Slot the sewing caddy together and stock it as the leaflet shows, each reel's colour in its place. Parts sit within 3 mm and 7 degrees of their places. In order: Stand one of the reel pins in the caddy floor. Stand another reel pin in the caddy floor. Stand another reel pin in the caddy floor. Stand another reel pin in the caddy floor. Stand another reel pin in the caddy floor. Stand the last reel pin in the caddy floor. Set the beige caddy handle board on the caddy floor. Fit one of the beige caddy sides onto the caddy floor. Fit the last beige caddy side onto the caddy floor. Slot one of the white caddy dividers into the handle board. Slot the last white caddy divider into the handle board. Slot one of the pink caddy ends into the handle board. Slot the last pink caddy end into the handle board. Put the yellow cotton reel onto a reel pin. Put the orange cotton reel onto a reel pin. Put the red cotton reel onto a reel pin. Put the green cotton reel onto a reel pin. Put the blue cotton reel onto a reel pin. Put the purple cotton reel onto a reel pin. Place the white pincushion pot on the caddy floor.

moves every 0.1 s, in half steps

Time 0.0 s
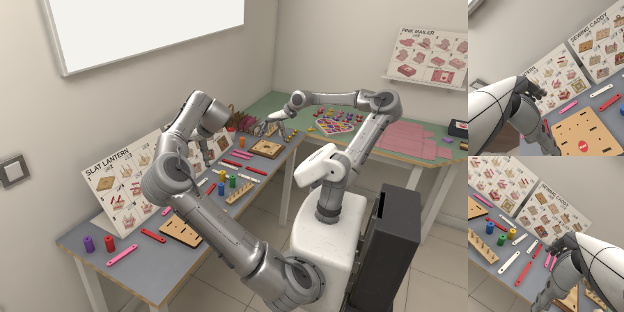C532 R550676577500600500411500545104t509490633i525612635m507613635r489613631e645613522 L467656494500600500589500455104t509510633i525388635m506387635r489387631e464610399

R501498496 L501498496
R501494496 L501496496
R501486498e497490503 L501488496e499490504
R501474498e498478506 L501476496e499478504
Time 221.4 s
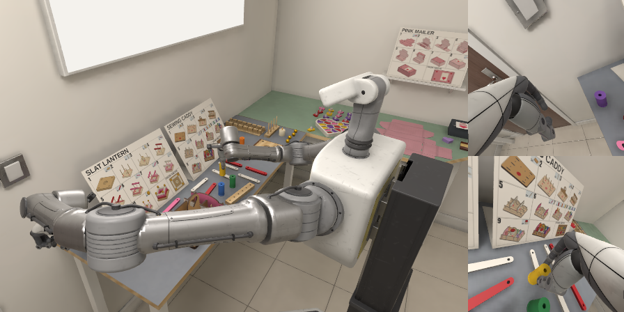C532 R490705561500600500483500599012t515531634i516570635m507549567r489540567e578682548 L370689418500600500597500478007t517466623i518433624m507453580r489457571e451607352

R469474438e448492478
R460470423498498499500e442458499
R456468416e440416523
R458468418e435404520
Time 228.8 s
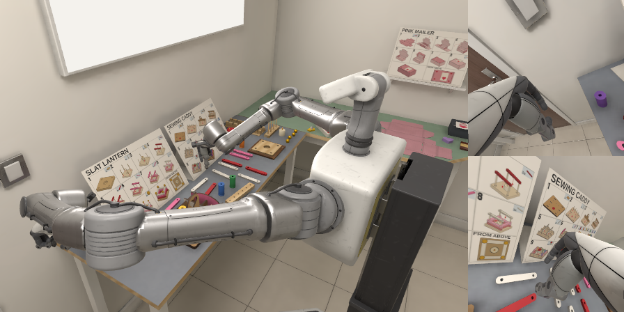C532 R470699558501600499460501592028t514520634i516581636m507547580r489543571e564625562 L370689418500600501597500478007t517466623i518433624m507453580r489457571e451607352

R544502601500492500500e560500530
R542496600501492502500e559496526
R544500601501492502500e554496523
R546500601502492501500
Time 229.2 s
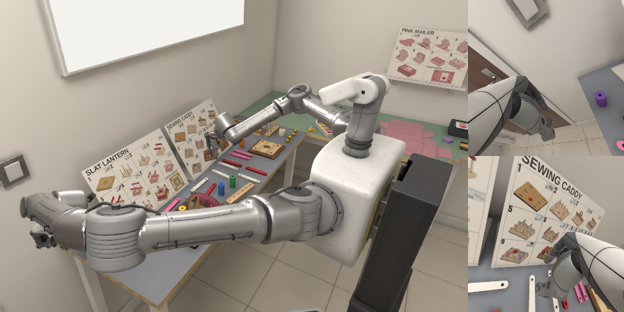C532 R479699580500600499454501589028t514520634i516581636m507547580r489543571e578624568 L370689418500600501597500478007t517466623i518433624m507453580r489457571e451607352

R546500599500492500500
R549502598500492500500
R549502598501492502500e540498513
R551504596501492502500
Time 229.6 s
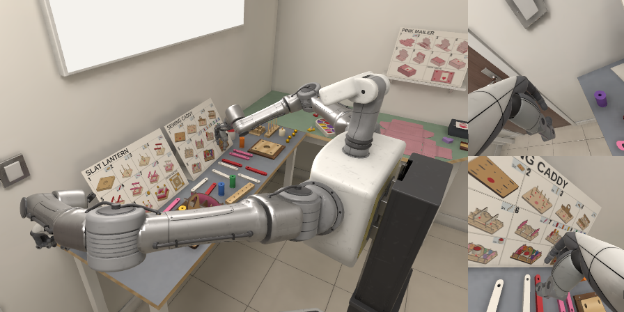C532 R489700601501600499449501586028t514520634i516581636m507547580r489543571e589624571 L370689418500600501597500478007t517466623i518433624m507453580r489457571e451607352

R551502596500492500500
R552502594500492500500
R553502595501492502500e521502506
R556506592501492502500
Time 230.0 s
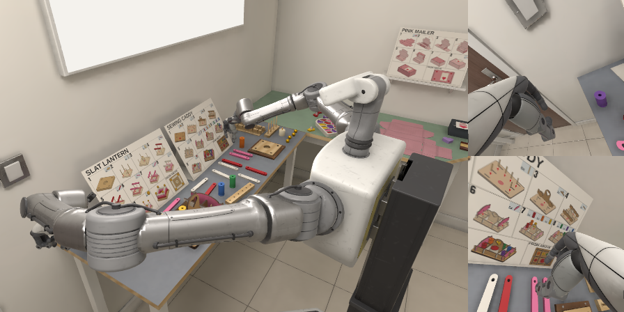C532 R500701622500600499443501582028t514520634i516581636m507547580r489543571e596623573 L370689418500600501597500478007t517466623i518433624m507453580r489457571e451607352

R558506592502492501500
R557508588502492501500
R557508583502492501500
R549512567502494501500
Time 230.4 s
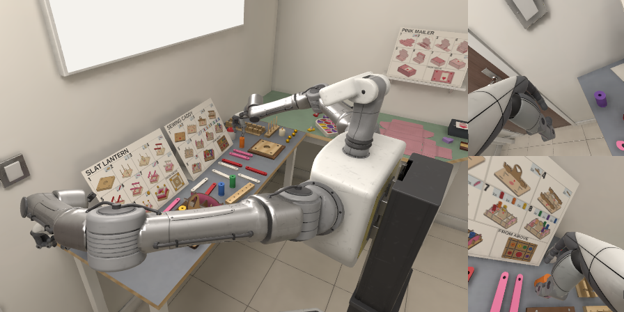C532 R511703640500600499439501579028t514520634i516581636m507547580r489543571e599626573 L370689419500600501597500478007t517466623i518433624m507453580r489457571e451607352

R535512547502496501500
R519508522e482508497
Re484500498
hold
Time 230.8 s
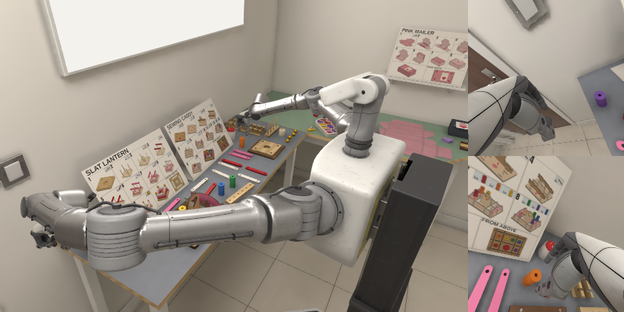C532 R517706649500600500437500577028t514520634i516581636m507547580r489543571e598627573 L370689419500600500597500478007t517466623i518433624m507453580r489457571e451607352

hold
hold
hold
hold
R501498496
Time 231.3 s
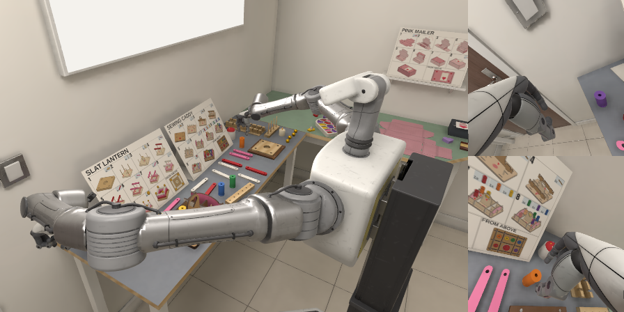C532 R517705648500600500437500577028t514520634i516581636m507547580r489543571e598627573 L370689419500600500597500478007t517466623i518433624m507453580r489457571e451607352

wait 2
R503498497
hold
R502506499500498500500
R502522501
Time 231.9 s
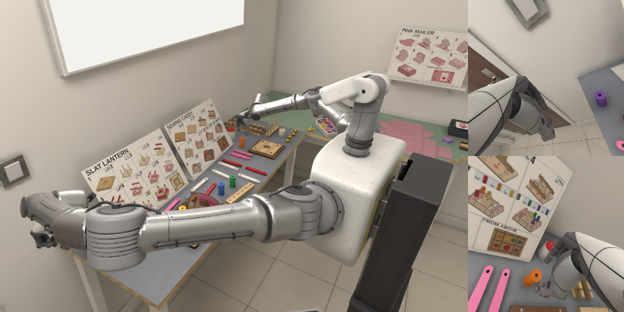C532 R517706648500600500436500577028t514520634i516581636m507547580r489543571e597628573 L370689419500600500597500478007t517466623i518433624m507453580r489457571e451607352

R501534502
R501536504
R499534502
R502530499
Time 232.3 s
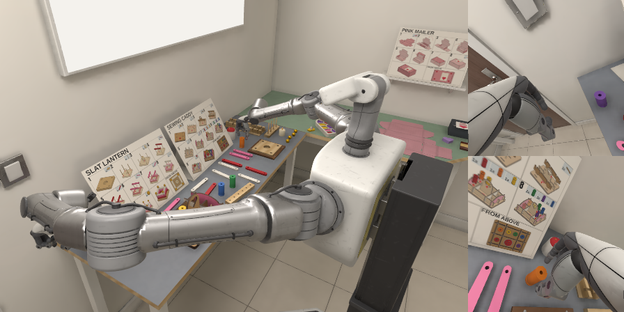C532 R517714649500600500436500577028t514520634i516581636m507547580r489543571e594633572 L370689419500600500597500478007t517466623i518433624m507453580r489457571e451607352

R503518497
R502506499
hold
hold
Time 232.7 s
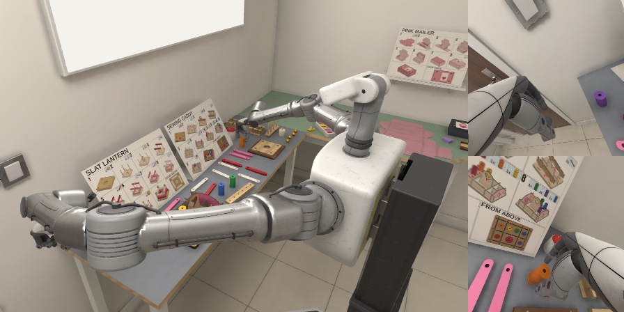C532 R516717650500600500436500577028t514520634i516581636m507547580r489543571e593636572 L370689419500600500597500478007t517466623i518433624m507453580r489457571e451607352

hold
Rt500503500i500496500
Rt501505500i500494500
Ri500494500
Rt501504500i500494500
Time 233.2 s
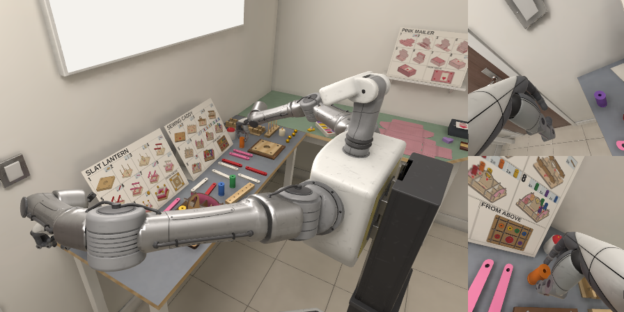C532 R516717650500600500436500577021t514524634i516575636m507547580r489543571e593636572 L370689419500600500597500478007t517466623i518433624m507453580r489457571e451607352

Rt501503500i500494500
Rt501503500i500494499
Rt500503500i500494499
Rt500504500i500495500
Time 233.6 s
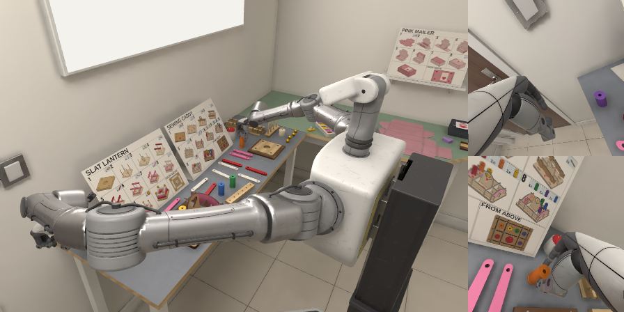C532 R516717650500600500436500577015t515527634i517570635m507547580r489543571e593636572 L370689419500600500597500478007t517466623i518433624m507453580r489457571e451607352

Rt500506499i500494499r500501499
Rt502518495i503482494m500500497r500501497
Rt503530489i506471487r500500497
Rt503532488i506469486m500500496r500500497
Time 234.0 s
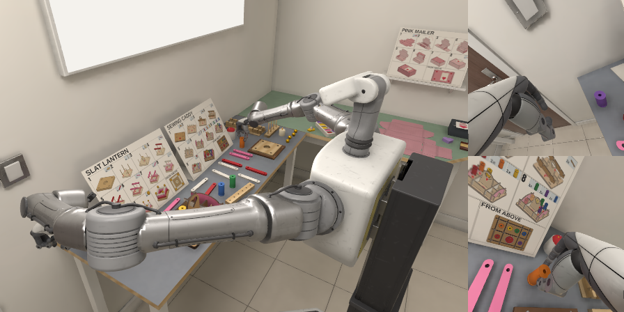C532 R516717650500600500436500577012t515529634i516568635m507547577r489544569e593636572 L370689419500600500597500478007t517466623i518433624m507453580r489457571e451607352

R503486497t503533488i506468486m500500497r500500497
R503466497t503533488m500500497r500500497
R503450497t503533488m500500497r500501497
R503444497t503533488m500500497r500501497
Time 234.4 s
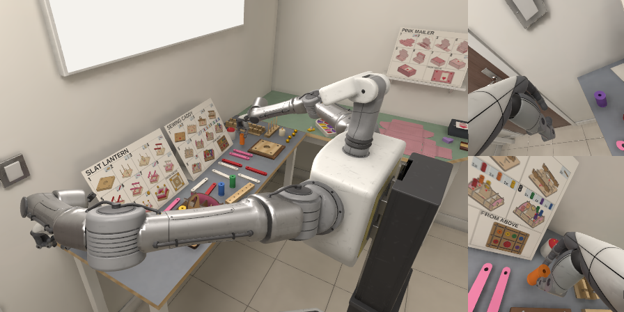C532 R516710650500600500436500577012t515529634i518568635m507547573r489544565e595632572 L370689419500600500597500478007t517466623i518433624m507453580r489457571e451607352

R503456497t503533487m500500497r500501497
R503478497t503533487m500500497r500501497
Rt503533487m500500497
Rt503532488i505468485m500501498r500501498
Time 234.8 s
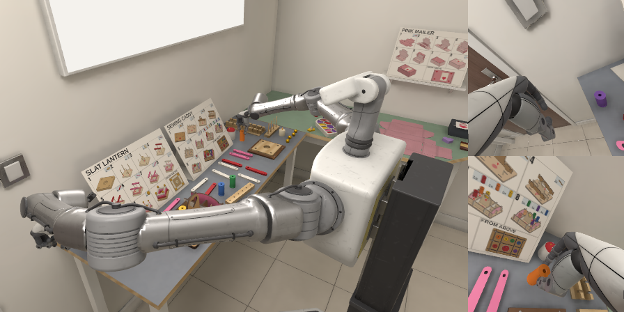C532 R516706649500600500436500577012t515530634i517568635m507547569r489546561e597629573 L370689419500600500597500478007t517466623i518433624m507453580r489457571e451607352

R502498499t503532488m500501498r500501499
Rt503532488m500501499
Rt503532488m500501499
Rr500498504
hold
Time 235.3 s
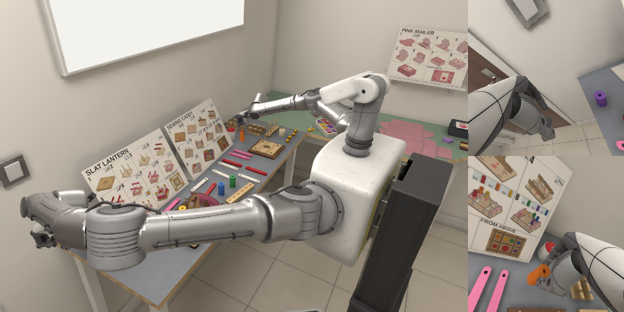C532 R516705649500600500436500577013t515529634i517568635m507549568r489545563e596629573 L370689419500600500597500478007t517466623i518433624m507453580r489457571e451607352

Rr500498503
Rr500497502
Rr500497502
Rr500497502
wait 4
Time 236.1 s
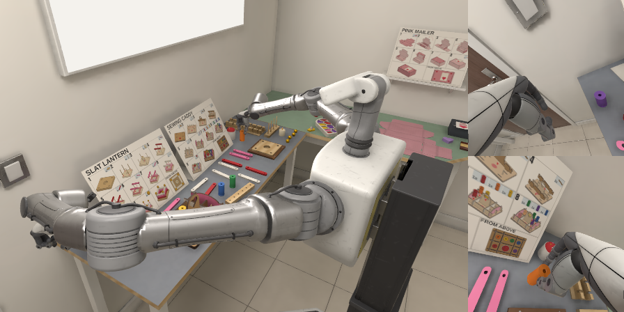C532 R516706649500600500436500577013t515529634i517568635m507549567r489540567e596629573 L370689419500600500597500478007t517466623i518433624m507453580r489457571e451607352

R493494473
R481490445500498500500e512478501
R472484424500494500500
R466482408
